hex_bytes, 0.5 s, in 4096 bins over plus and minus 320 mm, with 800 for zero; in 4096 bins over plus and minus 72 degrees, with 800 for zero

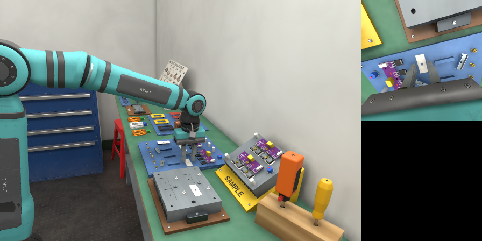R 44 477 843, 0 100 0, -96 0 -29, 28. Base. Camera 497, 1 36 93, 100 -3 0

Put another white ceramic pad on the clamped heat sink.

80080081C7FC801800D83800800800
